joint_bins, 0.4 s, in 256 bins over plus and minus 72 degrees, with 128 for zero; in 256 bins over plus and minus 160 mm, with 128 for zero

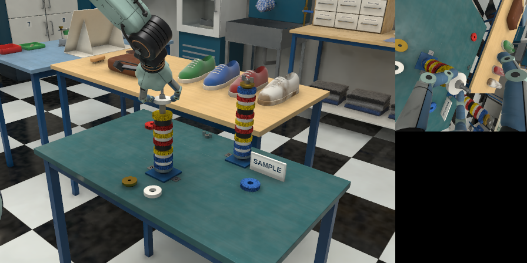R joints 38 23 109 61 55 -83, 478 -170 254, 48 46 -75, 86 -8 50, 81, tips 0 -16 146, 71 41 147, -43 23 147. Torso joints 279. Base. Camera -248 -930 612, 70 58 -41, 65 -76 2

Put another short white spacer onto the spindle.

127 133 130 133 124 120 120 128 128 128 128 128 128 128 128 128 128 128 128 128
